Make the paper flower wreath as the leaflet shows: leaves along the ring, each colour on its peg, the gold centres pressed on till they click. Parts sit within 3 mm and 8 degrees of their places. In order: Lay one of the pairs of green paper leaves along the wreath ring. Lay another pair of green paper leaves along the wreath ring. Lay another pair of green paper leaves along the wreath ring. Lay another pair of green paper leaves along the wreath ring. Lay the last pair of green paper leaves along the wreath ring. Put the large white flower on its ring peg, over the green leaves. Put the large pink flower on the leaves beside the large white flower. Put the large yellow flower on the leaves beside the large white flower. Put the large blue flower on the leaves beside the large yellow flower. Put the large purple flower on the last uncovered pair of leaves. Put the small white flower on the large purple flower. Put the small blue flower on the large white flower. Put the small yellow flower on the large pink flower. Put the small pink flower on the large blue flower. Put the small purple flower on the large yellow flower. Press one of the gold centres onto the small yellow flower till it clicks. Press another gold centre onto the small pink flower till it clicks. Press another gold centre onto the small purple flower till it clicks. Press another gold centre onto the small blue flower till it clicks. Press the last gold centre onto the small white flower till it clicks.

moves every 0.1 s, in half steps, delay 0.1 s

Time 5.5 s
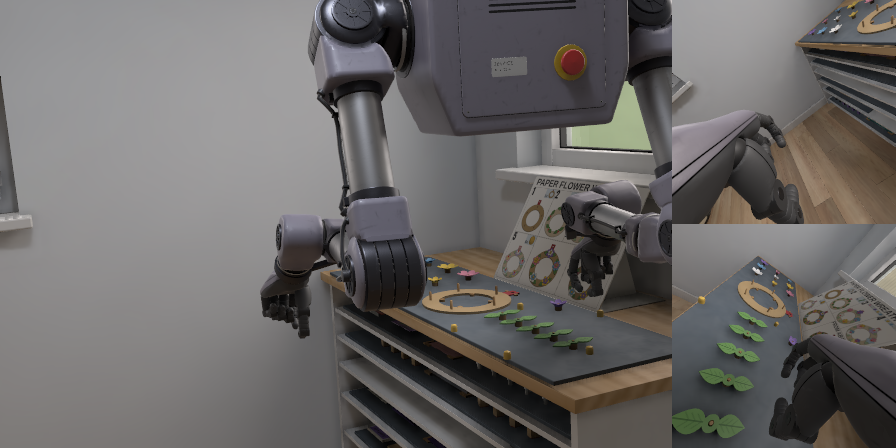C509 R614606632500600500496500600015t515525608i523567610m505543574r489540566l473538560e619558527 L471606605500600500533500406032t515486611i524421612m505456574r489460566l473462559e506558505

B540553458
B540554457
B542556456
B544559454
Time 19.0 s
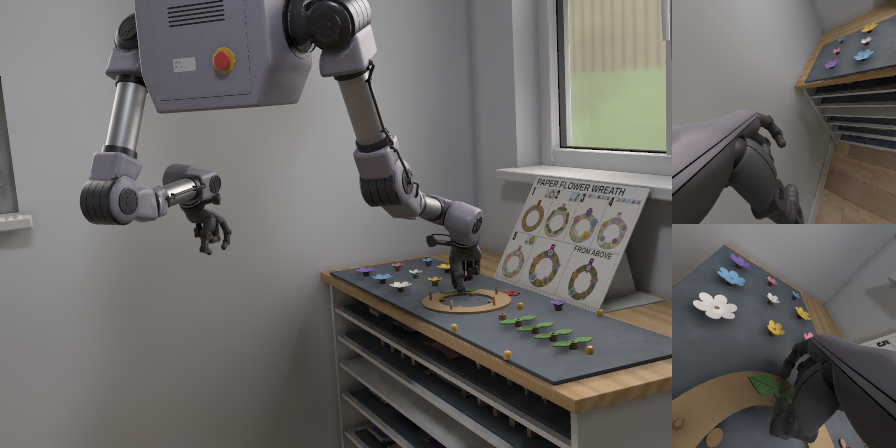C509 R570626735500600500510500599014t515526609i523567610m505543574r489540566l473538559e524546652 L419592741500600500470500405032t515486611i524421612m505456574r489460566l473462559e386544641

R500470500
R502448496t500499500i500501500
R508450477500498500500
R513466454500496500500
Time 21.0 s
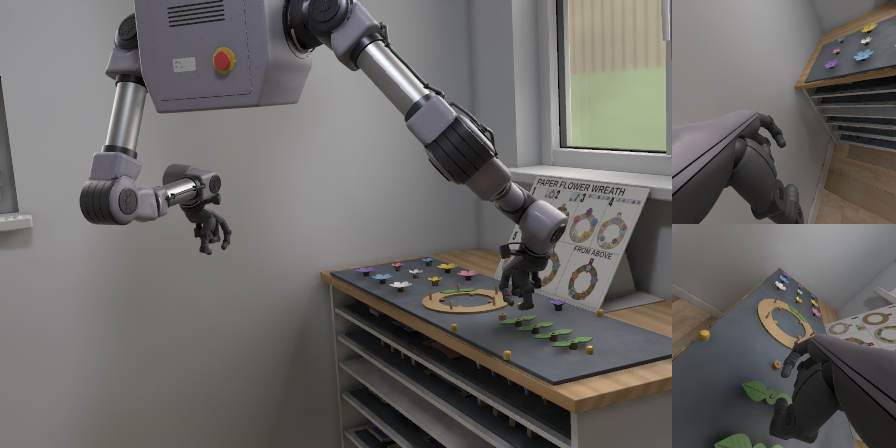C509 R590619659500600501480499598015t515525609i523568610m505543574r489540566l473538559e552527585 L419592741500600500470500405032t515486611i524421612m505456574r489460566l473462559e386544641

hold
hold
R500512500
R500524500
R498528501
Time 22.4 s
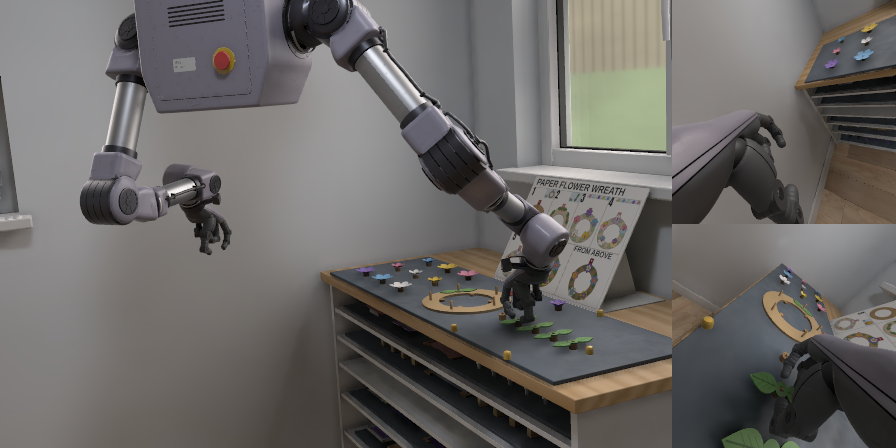C509 R590625659500600500480500598010t515529609i522564610m505543574r489540566l473538559e549532590 L419592741500600500470500405032t515486611i524421612m505456574r489460566l473462559e386544641

Ri499494500
Rt500501499i499494499
Rt500498499i500499499
Rt501501498i500498498r500500499
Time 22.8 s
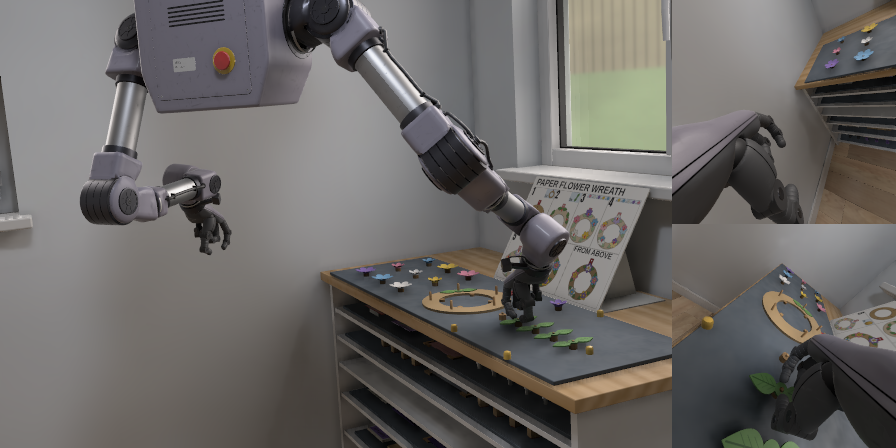C509 R590625659500600500480500598006t515530609i522559610m505543574r489540566l473538559e549532590 L419592741500600500470500405032t515486611i524421612m505456574r489460566l473462559e386544641

Rt501503498i500496497m500500497r500500497l500500497
Rt501504499
Rt501506499i500494498m500500497r500500497
Rm500500497r500500497l500500498
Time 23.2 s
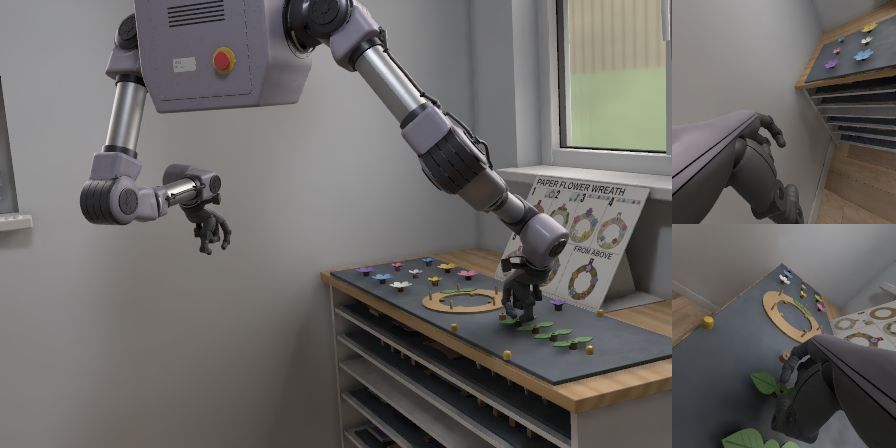C509 R590625659500600500480500598006t515530608i522559609m505543571r489540563l473538557e549532590 L419592741500600500470500405032t515486611i524421612m505456574r489460566l473462559e386544641

Rm500500497r500500497l500500498
Rm500500497r500500497l500500498
R500496500m500500497r500501497l500501498
R500490500
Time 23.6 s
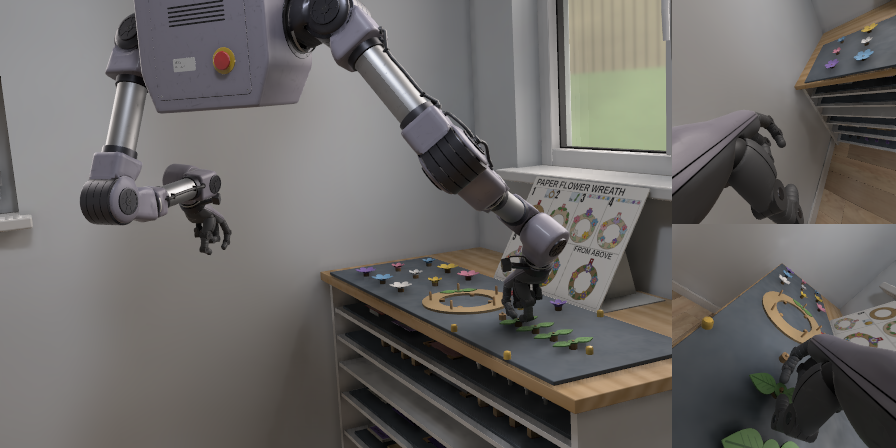C509 R590625659500600500480500598006t515530609i522559610m505543567r489540559l473538554e549531589 L419592741500600500470500405032t515486611i524421612m505456574r489460566l473462559e386544641

R502480499m500500497r500501498l500501498
R499472503t501505498r500501498l500501498
R497462523500494500500t501503498i500496498m500501499r500501499
R494458545500488500500i500497498m500501501r500500501l500500501
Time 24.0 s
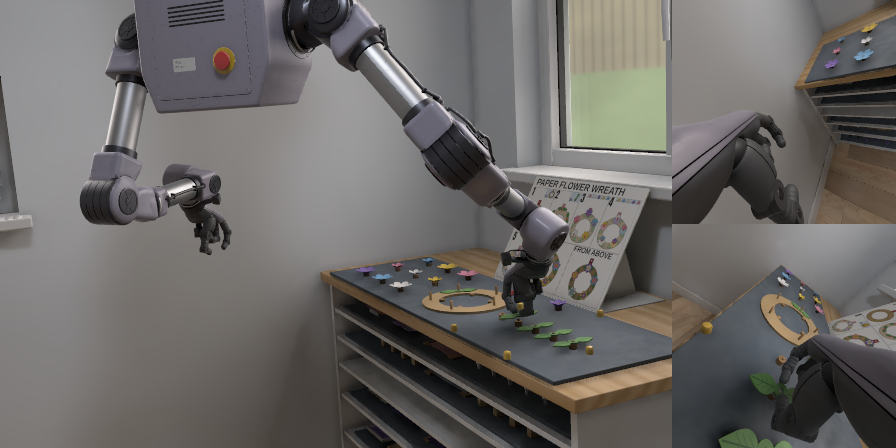C509 R590620660500600500480500598006t515530609i522558610m505543564r488542557l472540552e551529587 L419592741500600500470500405032t515486611i524421612m505456574r489460566l473462559e386544641

R491472572500482500500m500500502r500500502
R486490589499476503500t500503499m500500503r500500503l500499502
R483500602499474503500r500500502l500499502
R485500606500472500500
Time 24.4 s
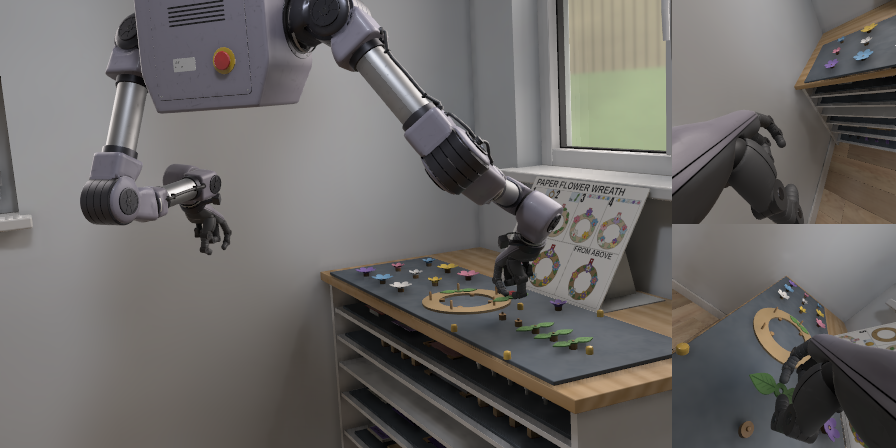C509 R587616675500600500466500594007t515529608i522558610m505544567r488542559l473539553e549537601 L419592741500600500470500405032t515486611i524421612m505456574r489460566l473462559e387544641

R486506596499474498500t501504499
R489510578499480498500t501505498i500496498m500500499r500500499l500500499
R491512556500486500500m500500498l500501498
R495512535500492500500r500500498
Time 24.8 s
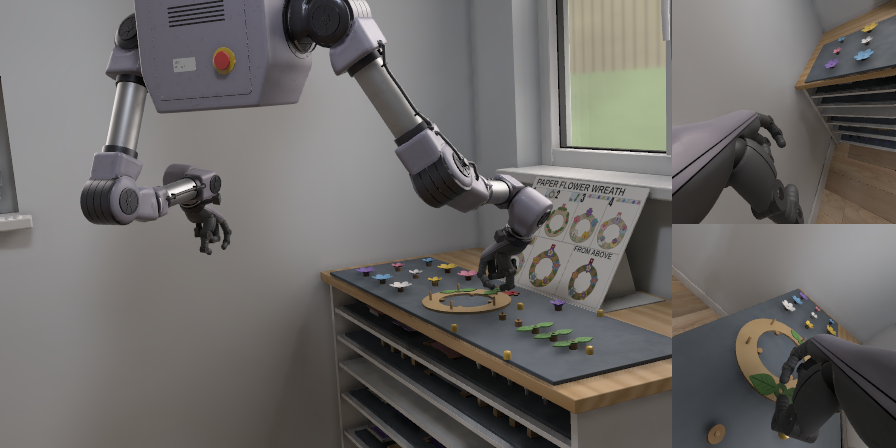C509 R585617695500600500450500587007t515529608i522558609m505544567r488542559l473539554e546542623 L419592741500600500470500405032t515486611i524421612m505456574r489460566l473462559e387544641

R498514513500496500500t501504499i500497499
R499516503t501503499m500500501r500500501l500500501
hold
Rm500500502
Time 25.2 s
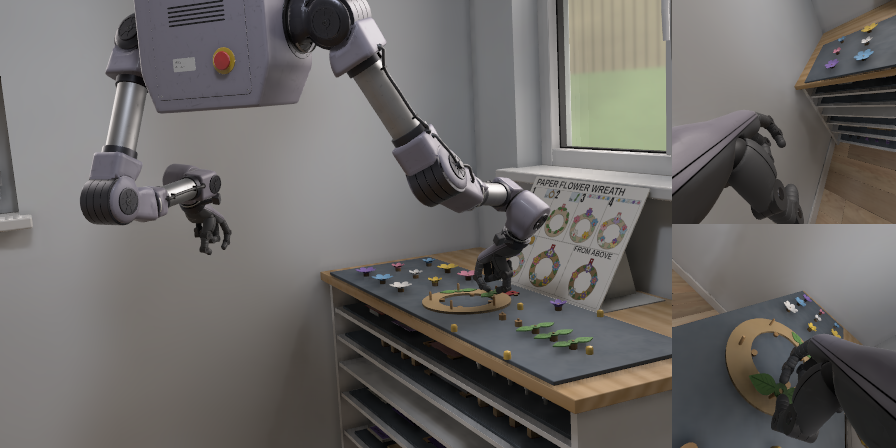C509 R584620698500600500448500585007t515530608i522558610m505544566r488542559l472539553e546542627 L419592741500600500470500405032t515486611i524421612m505456574r489460566l473462559e386544641

Rr500500501l500499501
hold
R500502500
R500504500
R500506500
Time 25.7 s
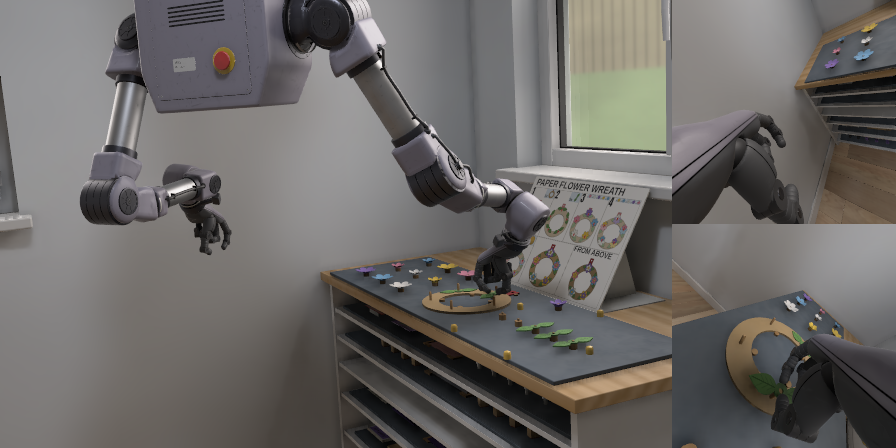C509 R584621698500600500448500585007t515530609i522558610m505544568r488542560l473538554e546542627 L419592741500600500470500405032t515486611i524421612m505456574r489460566l473462559e386544641

R500508500
R499510498
R499514498
R500518500
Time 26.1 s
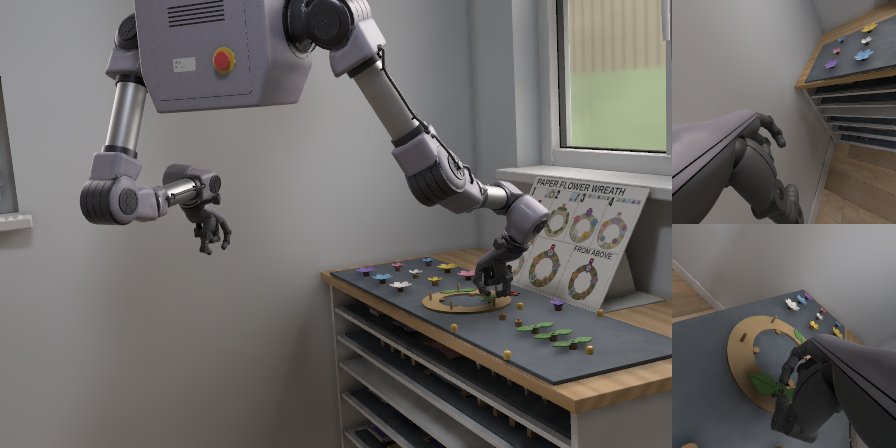C509 R584623697500600500448500585007t515530608i522558610m505544568r488542560l473538554e546542628 L419592741500600500470500405032t515486611i524421612m505456574r489460566l473462559e386544641

R500520500
R500518500t500502499i500498499
Rt500501500i500499500
Rt500499500i500501500
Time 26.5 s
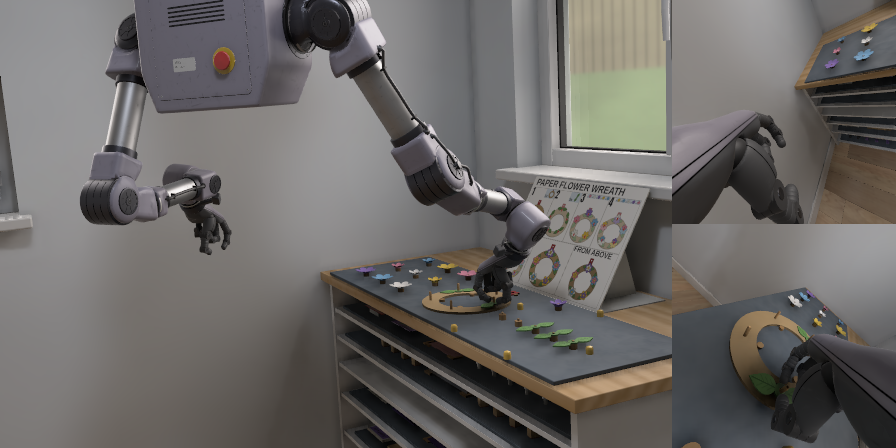C509 R584626697500600500448500585007t515530608i522558610m505544568r488542560l473538554e546542631 L419592741500600500470500405032t515486611i524421612m505456574r489460566l473462559e386544641

hold
R500500500t500498500i500502500
Rt500497500i500506500m500500503r500499503l500500502
Rt500496500i501507500m500499505r500499504l500499504
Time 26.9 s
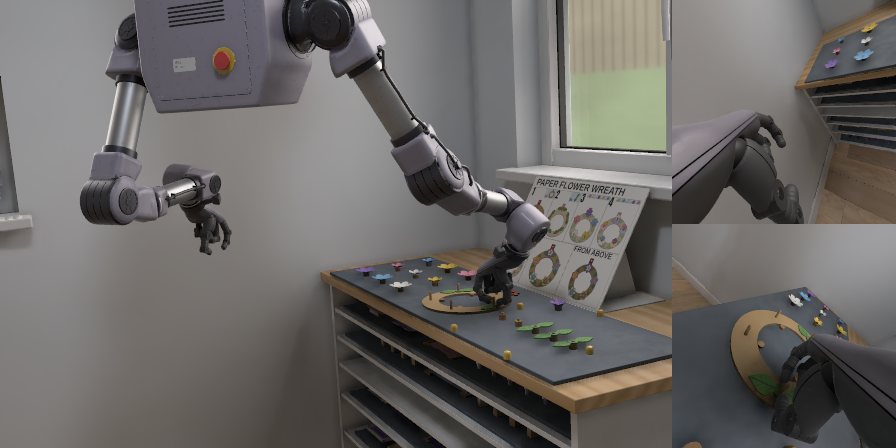C509 R584626697500600500448500585009t515528608i522560610m505544568r488542560l473538554e546542631 L419592741500600500470500405032t515486611i524421612m505456574r489460566l473462559e386544641

Rt500498500r500499504
Rm500500503r500499503l500500503
Rt500501500m500500502
Rl500500501
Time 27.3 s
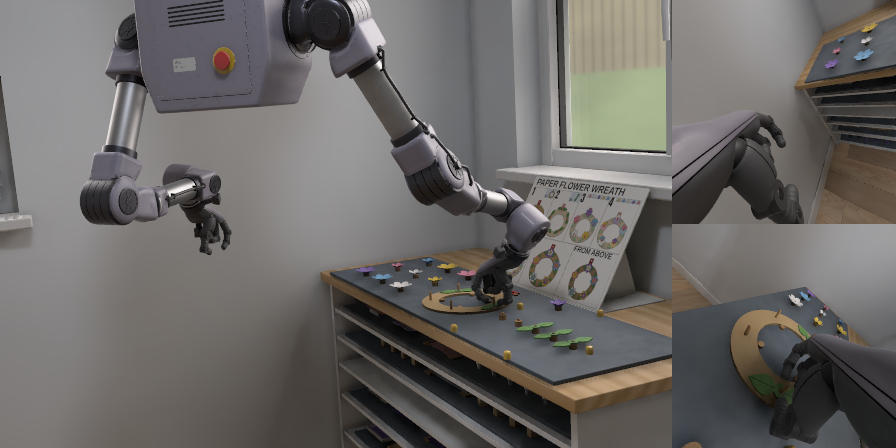C509 R584626697500600500448500585014t515526608i523566610m505543574r489540566l473538559e546542631 L419592741500600500470500405032t515486611i524421612m505456574r489460566l473462559e386544641

Rr500500501
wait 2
R500472500
R502446496t500499500i500501500
R507446475500504500500
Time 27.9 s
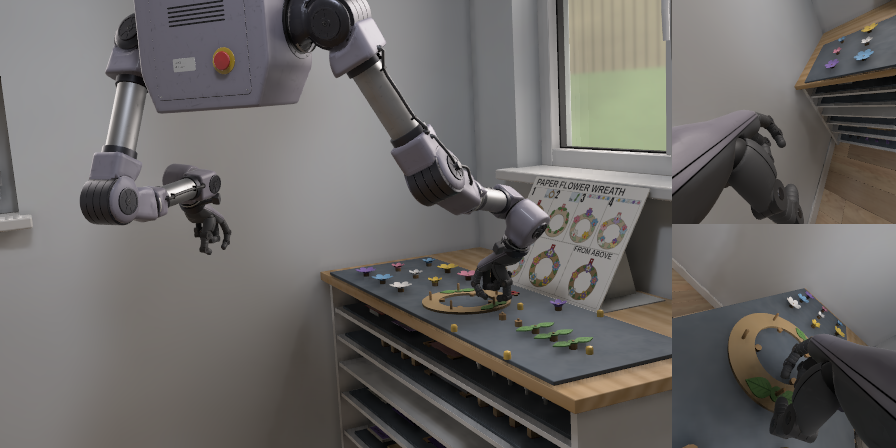C509 R584621697500600500448500585014t515526608i523567610m505543574r489540566l473538559e546542626 L419592741500600500470500405032t515486611i524421612m505456574r489460566l473462559e386544641

R512464452500508500500
R516484424500514500500
R520496406500518500500
R522500393501522502500
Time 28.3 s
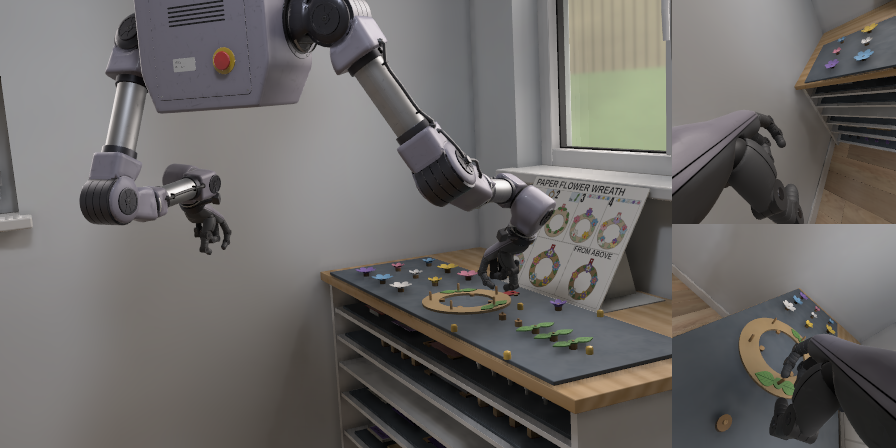C509 R587616683501600499456501590015t515525608i523567610m505543574r489540566l473538559e549538607 L419592741500600500469500405032t515486611i524421612m505456574r489460566l473462559e386544641

R523500392501522502500
R526500388500522500500
R524502389500522500500
R519508401500518500500
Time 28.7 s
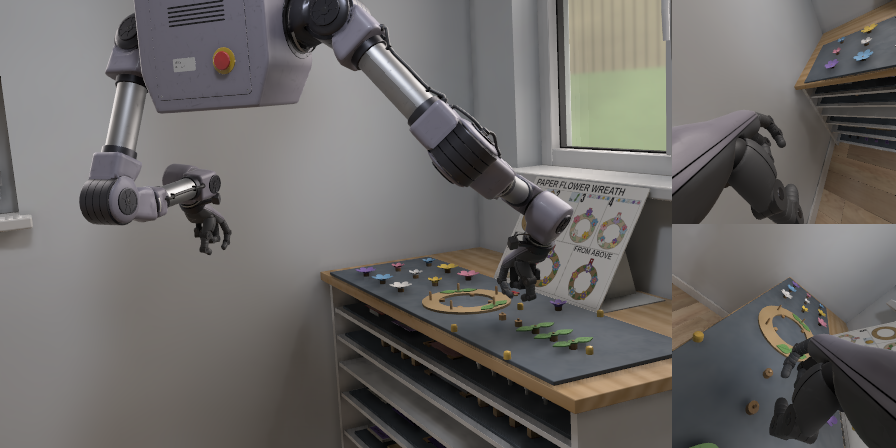C509 R592616659500600500472500596015t515525608i523567610m505543574r489540566l473538559e555525586 L419592741500600500469500405032t515486611i524421612m505456574r489460566l473462559e386544641

R518514416500516500500
R514516444500512500500
R508514465500506500500
R503508485500502500500
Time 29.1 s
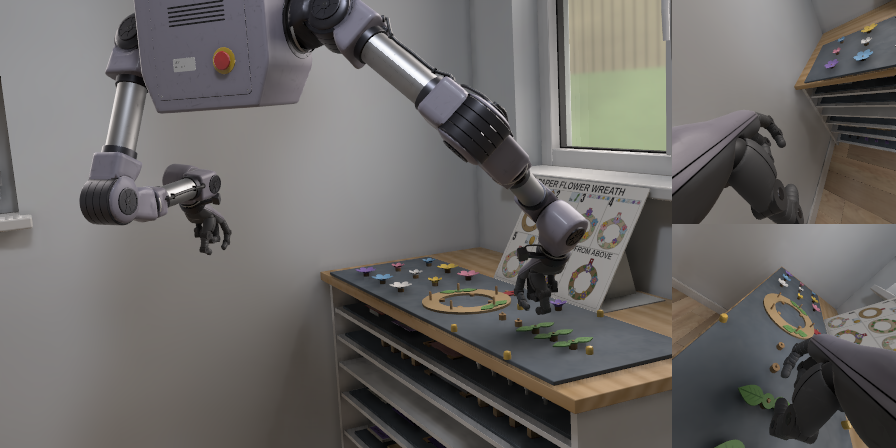C509 R595619646500600500480500598015t515525608i523567610m505543574r489540566l473538559e557519580 L419592741500600500470500405032t515486611i524421612m505456574r489460566l473462559e386544641

hold
R500500500
hold
R498502501
R501512502
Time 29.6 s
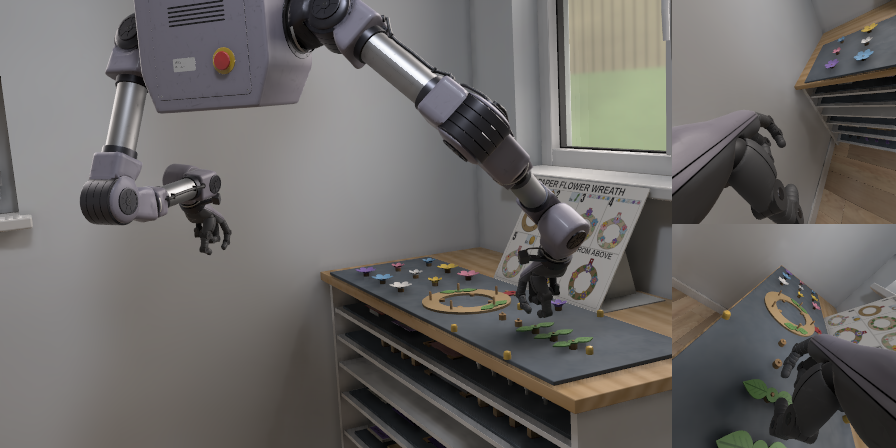C509 R595619645500600500480500598015t515525608i523567610m505543574r489540566l473538559e557519580 L419592741500600500470500405032t515486611i524421612m505456574r489460566l473462559e386544641

R501522502
R500528500
R500526500
R499518498
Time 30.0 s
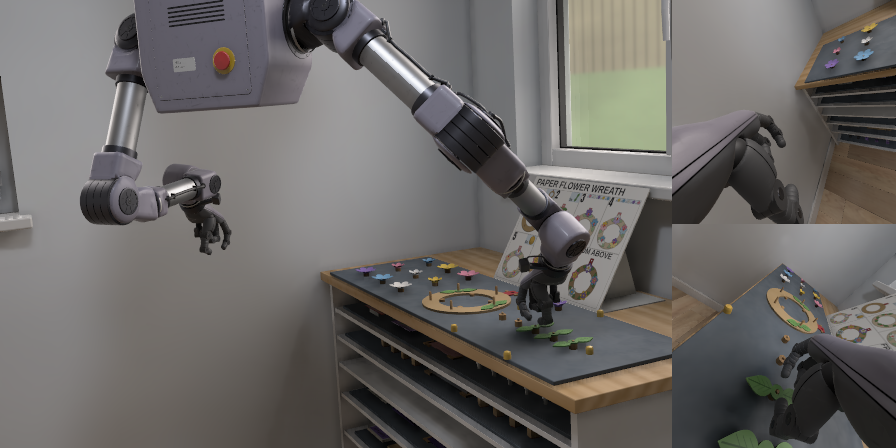C509 R596624645500600500480500598015t515525608i523567610m505543574r489540566l473538559e555524584 L419592741500600500470500405032t515486611i524421612m505456574r489460566l473462559e386544641

R500508500
hold
hold
Rt501502500i500498500
R500500500t500506500i499494500
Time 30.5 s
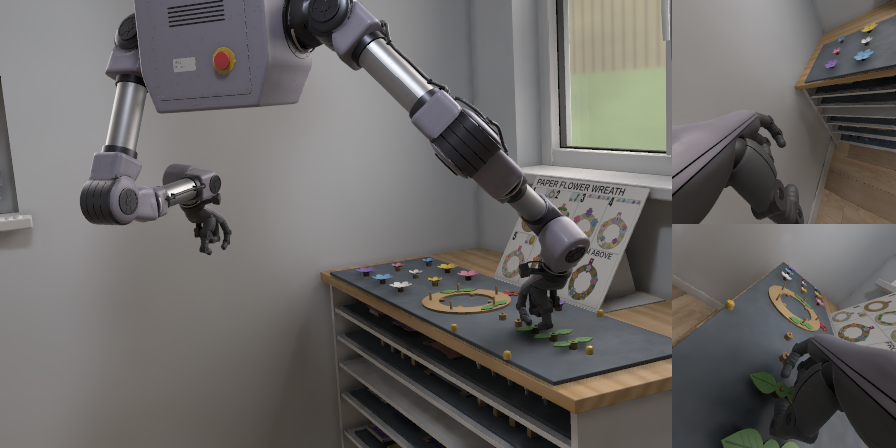C509 R595626645500600500480500598014t515526608i523567610m505543574r489540566l473538559e554525585 L419592741500600500470500405032t515486611i524421612m505456574r489460566l473462559e386544641

Rt500505500
Ri500494500
Ri499494500
Rt500501500i499494500
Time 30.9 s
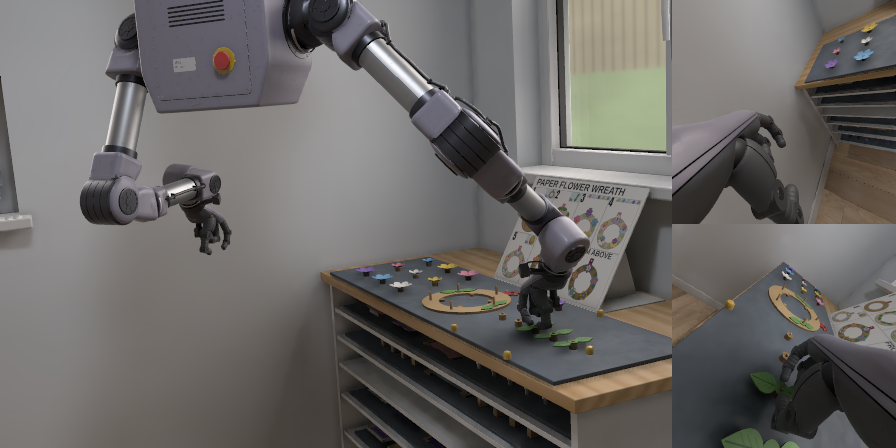C509 R595626645500600500480500598006t515530609i522560610m505543574r489540566l473538559e554525585 L419592741500600500470500405032t515486611i524421612m505456574r489460566l473462559e386544641

Rt501499499i500498498
Rt501502498i500497497m500500497r500500497l500500498
Rt501503498
Rt500506498i499495498m500500497r500500497l500500497
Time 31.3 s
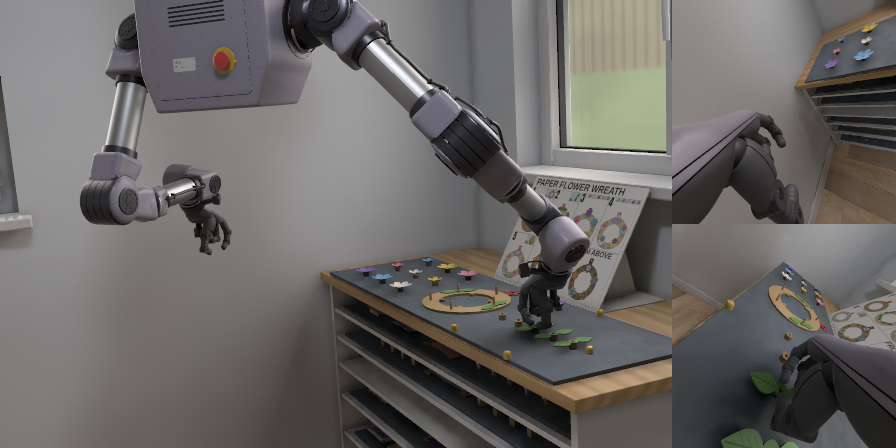C509 R596626645500600500480500598007t516529608i522558609m505543572r489540564l473538558e554525585 L419592741500600500470500405032t515486611i524421612m505456574r489460566l473462559e386544641

Rt500507498m500500497r500500497
Ri500494498m500500497r500500497l500500498
Rm500500497r500500497l500500498
Rm500500497r500501497l500500498
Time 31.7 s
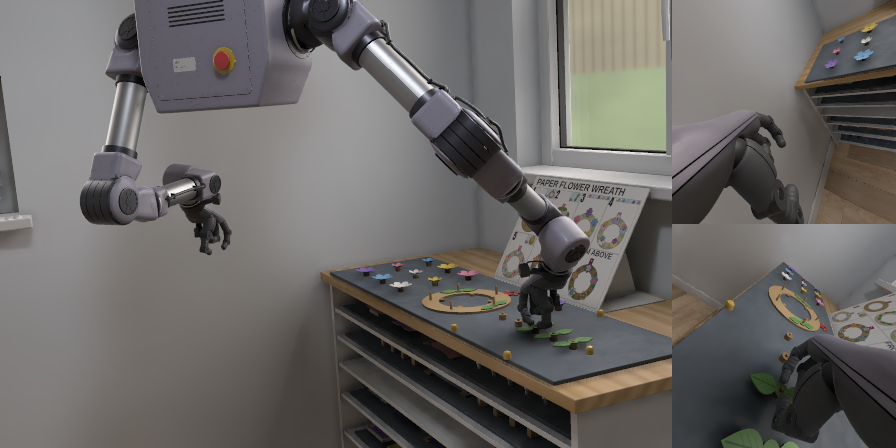C509 R595625645500600500480500598006t515530608i522558610m505543568r489540560l473538555e554525585 L419592741500600500470500405032t515486611i524421612m505456574r489460566l473462559e386544641

R500496500m500500497l500501498
R500490500
R500480500m500501497r500501498l500501498
R499472503
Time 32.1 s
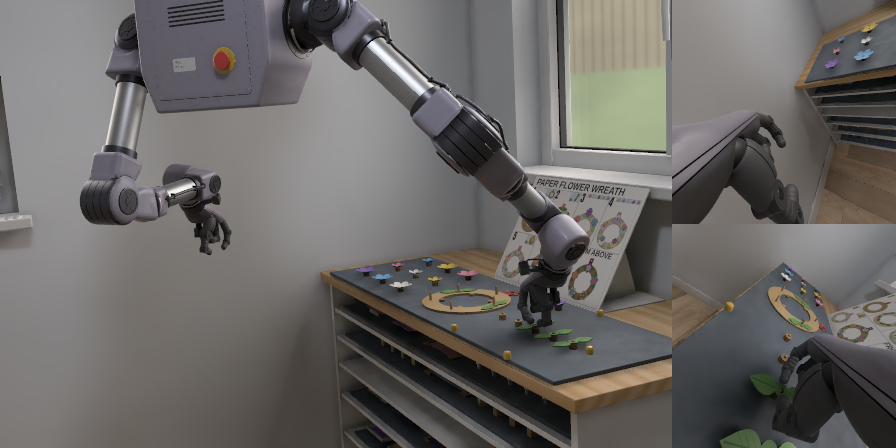C509 R595623645500600500480500598006t514530608i522558610m505544565r488541558l473539553e555523583 L419592741500600500470500405032t515486611i524421612m505456574r489460566l473462559e386544641

R489464520501492502500
R475460540501484502500t502506498m500501499r500501499l500501499
R461472561500476500500
R452490576500470500500
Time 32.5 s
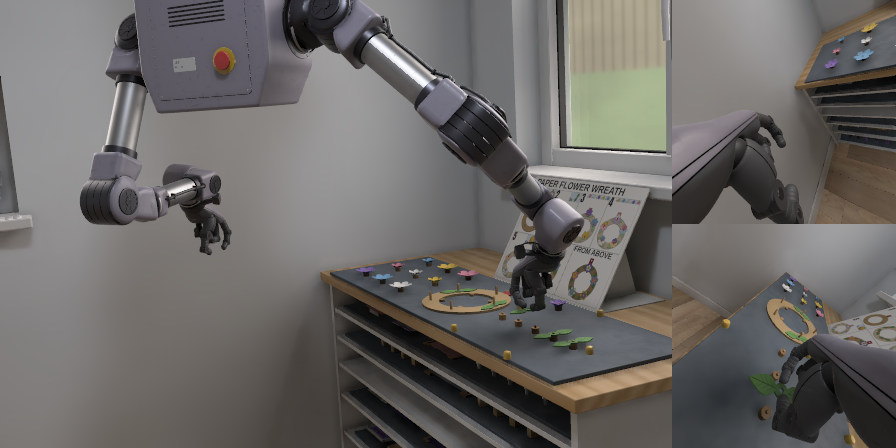C509 R591616653500600500470500595007t515530608i522558610m505545563r488542556l472540551e556521582 L419592741500600500470500405032t515486611i524421612m505456574r489460566l473462559e386544641

R445500589500466500500
R444500595500466500500
R443498593500466500500
R443500593500464500500
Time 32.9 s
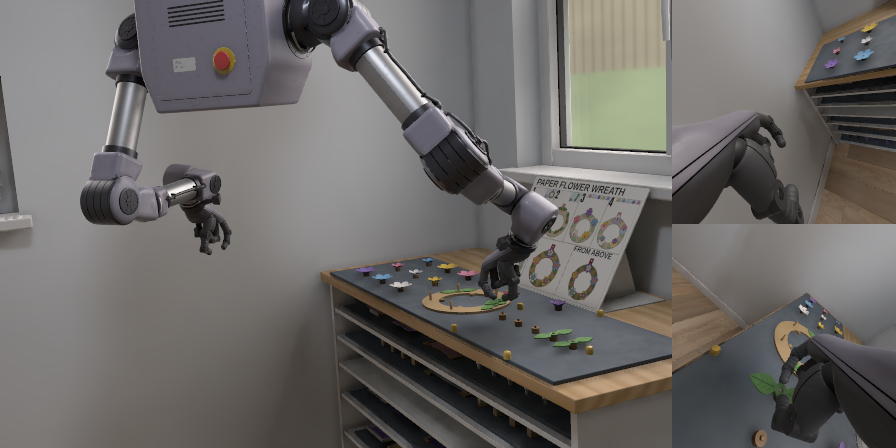C509 R578616672500600500447500585007t515530609i522558610m505545562r488543556l472540551e548536596 L419592741500600500470500405032t515486611i524421612m505456574r489460566l473462559e387544641

R443500593500464500500
R442500596498464501500
R442498596498464501500
R442498596500464500500
